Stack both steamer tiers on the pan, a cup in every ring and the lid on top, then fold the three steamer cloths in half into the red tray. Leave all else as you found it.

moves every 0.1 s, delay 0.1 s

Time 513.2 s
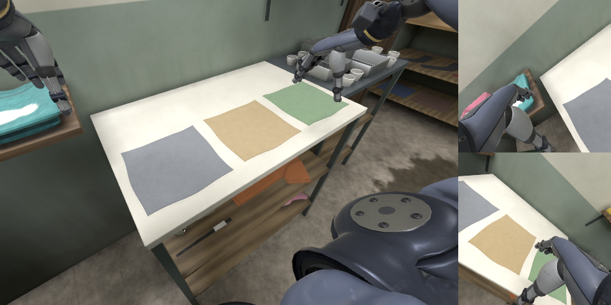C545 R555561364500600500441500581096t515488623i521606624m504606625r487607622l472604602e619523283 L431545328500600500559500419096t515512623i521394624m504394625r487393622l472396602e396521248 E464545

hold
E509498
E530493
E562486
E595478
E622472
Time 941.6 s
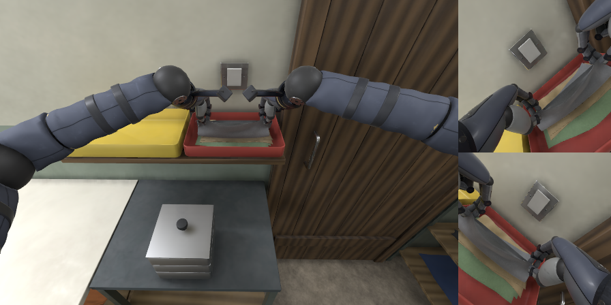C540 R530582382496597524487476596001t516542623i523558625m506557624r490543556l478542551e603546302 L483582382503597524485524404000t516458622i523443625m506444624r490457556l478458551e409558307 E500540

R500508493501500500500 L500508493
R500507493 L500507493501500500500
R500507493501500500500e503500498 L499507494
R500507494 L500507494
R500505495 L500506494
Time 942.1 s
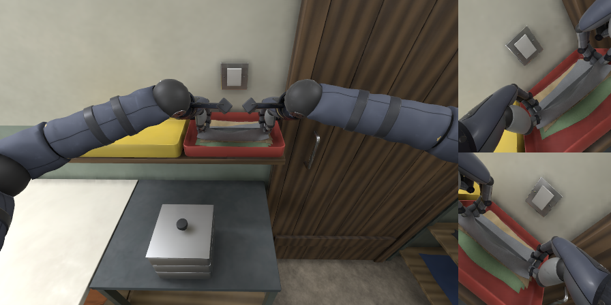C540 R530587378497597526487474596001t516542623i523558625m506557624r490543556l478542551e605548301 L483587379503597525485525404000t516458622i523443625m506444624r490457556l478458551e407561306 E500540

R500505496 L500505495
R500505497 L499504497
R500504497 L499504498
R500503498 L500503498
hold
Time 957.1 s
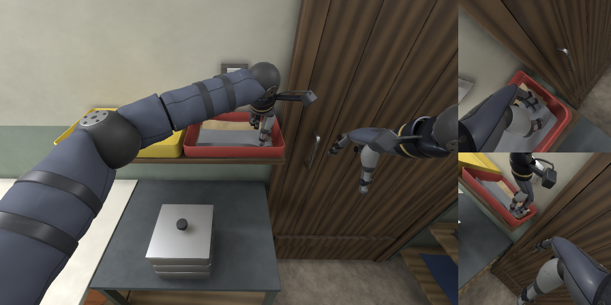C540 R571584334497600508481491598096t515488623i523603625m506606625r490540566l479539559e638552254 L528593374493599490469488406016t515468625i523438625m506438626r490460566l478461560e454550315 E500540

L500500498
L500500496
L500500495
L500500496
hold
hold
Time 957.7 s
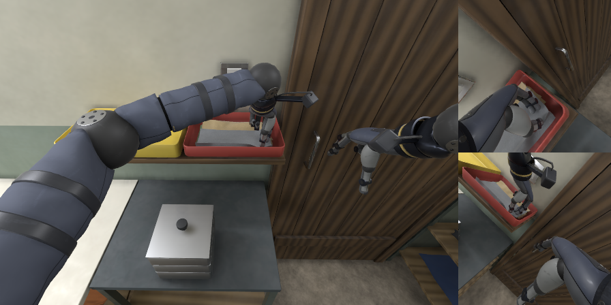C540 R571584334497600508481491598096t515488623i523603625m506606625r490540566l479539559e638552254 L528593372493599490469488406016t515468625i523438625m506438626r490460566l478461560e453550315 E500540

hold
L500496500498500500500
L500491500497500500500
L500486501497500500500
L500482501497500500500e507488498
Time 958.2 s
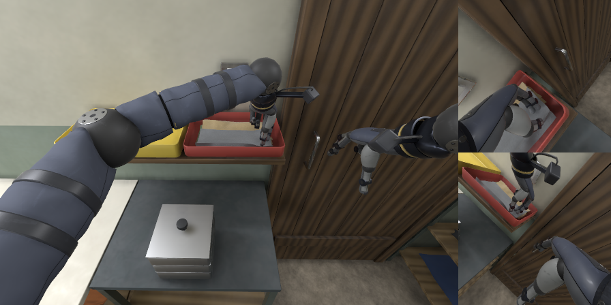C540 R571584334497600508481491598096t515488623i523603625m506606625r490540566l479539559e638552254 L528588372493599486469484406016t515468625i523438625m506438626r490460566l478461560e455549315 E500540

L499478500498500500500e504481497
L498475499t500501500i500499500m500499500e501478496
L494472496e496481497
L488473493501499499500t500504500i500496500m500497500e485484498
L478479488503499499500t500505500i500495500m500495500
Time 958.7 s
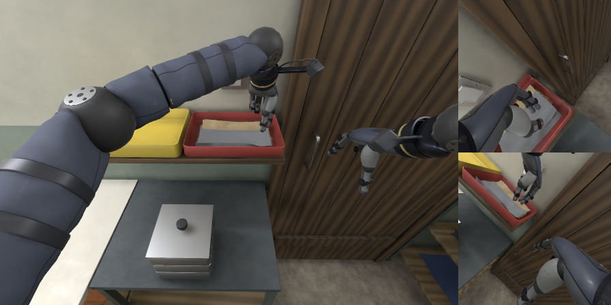C540 R571584334497600508481491598096t515488623i523603625m506606625r490540566l479539559e638552254 L526576371493599485469484406018t515470625i523437625m506436626r490460566l478461560e453538313 E500540

L469486484504499499500t500503500i500497500m500497500
L465492483503499499500t500507500i500493500m500493500
L465496483503499499500t500503500i500497500m500497500
L465499483503499499500t500509500i500491500m500491500
L465500484502499499500t500503500i500498500m500498500
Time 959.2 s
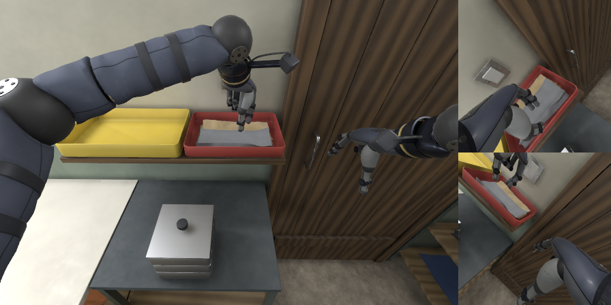C540 R571584334497600508481491598096t515488623i523603625m506606625r490540566l479539559e638552254 L508572362496600493471492405033t515477625i524429625m506429626r490460566l478461560e429537312 E500540

L464500486502499499500t500510500i500491500m500490500e460501489
L464501486502499499500t500502500i500498500m500498500e462501487
L463501486502498499500t500510500i500490500m500490500e462503485
L463501486502498499500t500502500i500498500m500499500e463504483
L464501486502499499500t500510500i500490500m500491500
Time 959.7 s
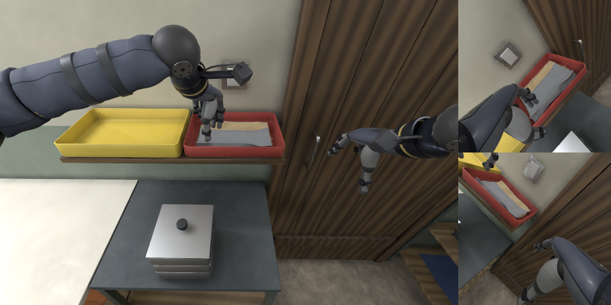C540 R571584334497600508481491598096t515488623i523603625m506606625r490540566l479539559e638552254 L488572354498600498474497404053t515487625i524419625m506419626r490460566l478461560e407539304 E500540

L465501486502499499500t500502500i500498500m500498500
L464501486501499499500t500510500i500490500m500490500
L464502486501499499500t500504500i500497500m500497500
L465503486502499499500t500511500i500490500m500489500
L465505485502499499500t500505500i500496500m500496500
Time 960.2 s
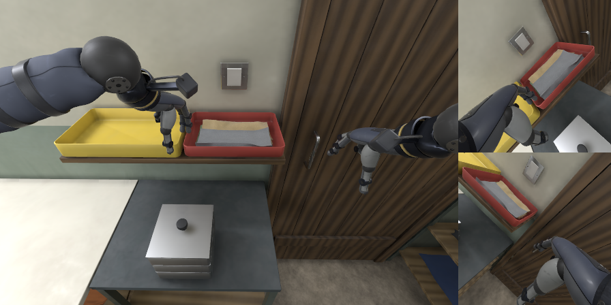C540 R571584334497600508481491598096t515488623i523603625m506606625r490540566l479539559e638552254 L468573346501600502476502403070t515496625i524410626m507411626r490460566l478461560e389543291 E500540

L466505485502499499500t500510500i500491500m500490500e471507469
L468506486502499499500t500505500m500495500e474505468
L471506487502499499500t501507499i500493499m500492499e478507470
L473506488t501505499i500495500m500494500
L476506490501500500500i500496500m500495500
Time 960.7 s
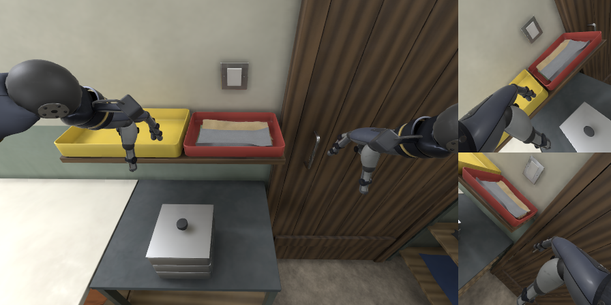C540 R571584334497600508481491598096t515488623i523603625m506606625r490540566l479539559e638552254 L451576339503600506477506403093t515507624i524399625m507399625r490460566l478461560e375548274 E500540

L479506491501499500500t500504499i500497500m500497500
L482506492501499500500m500498499
L484505493501500500500t500502499i500498499m500497499
L486504494501500499500m500498500
L488503495t500502499
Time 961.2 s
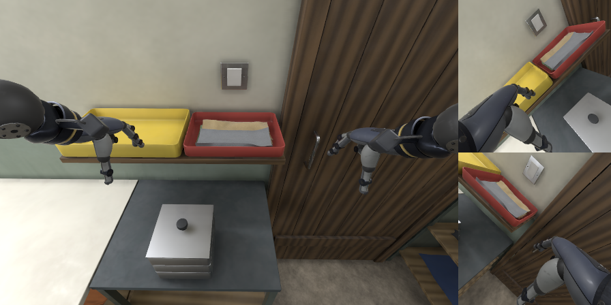C540 R571584334497600508481491598096t515488623i523603625m506606625r490540566l479539559e638552254 L441579335503600508478509403096t515511623i524395625m507394625r490460566l478461560e369551262 E500540

L491502496t500501500
L494502497i500499500
hold
hold
hold
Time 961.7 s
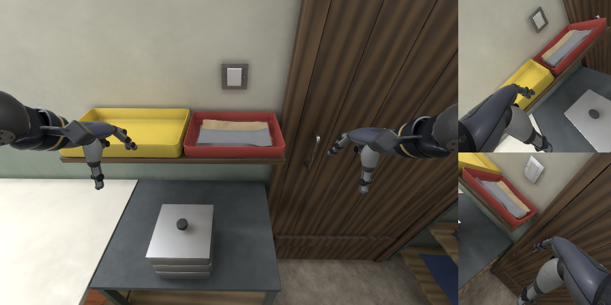C540 R571584334497600508481491598096t515488623i523603625m506606625r490540566l479539559e638552254 L438580334504600508478509403096t515512623i524394624m507394625r490460566l478461560e367552259 E500540

L499500500
hold
hold
hold
hold
hold
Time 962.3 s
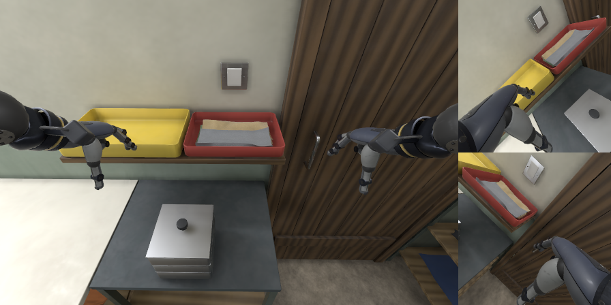C540 R571584334497600508481491598096t515488623i523603625m506606625r490540566l479539559e638552254 L438580334504600508478509403096t515512623i524394624m507394625r490460566l478461560e367552259 E500540

hold
hold
hold
hold
hold
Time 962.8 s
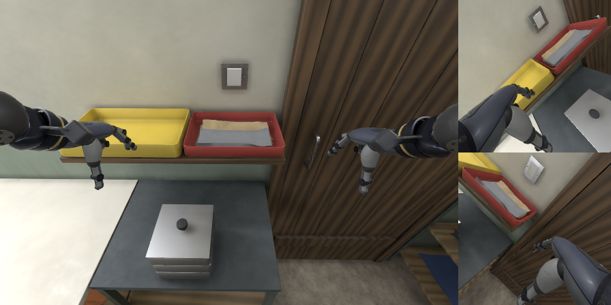C540 R571584334497600508481491598096t515488623i523603625m506606625r490540566l479539559e638552254 L438580334504600508478509403096t515512623i524394624m507394625r490460566l478461560e367552259 E500540

done
